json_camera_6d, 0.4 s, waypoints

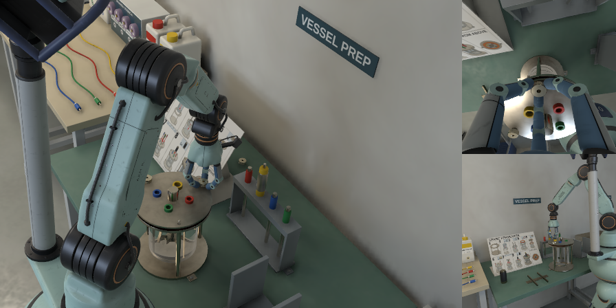R -74 75 1483, -8 76 64, -11 64 -76, 20, tips 0 -18 146, 16 9 146, -16 9 146. Base. Camera 2036, 8 -76 -65
{"arm": {"position": [-0.074, 0.075, 1.483], "rotation": [0.991, 0.129, -0.032, -0.108, 0.636, -0.764], "gripper": 0.020, "thumb": [0.000, -0.018, 0.146], "index": [0.016, 0.009, 0.146], "middle": [-0.016, 0.009, 0.146]}, "base": [0.000, 0.000, 0.000]}

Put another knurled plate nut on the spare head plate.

{"arm": {"position": [-0.074, 0.077, 1.484], "rotation": [0.991, 0.129, -0.033, -0.108, 0.634, -0.766], "gripper": 0.034, "thumb": [0.000, -0.026, 0.147], "index": [0.021, 0.012, 0.146], "middle": [-0.023, 0.012, 0.146]}, "base": [0.000, 0.000, 0.000]}
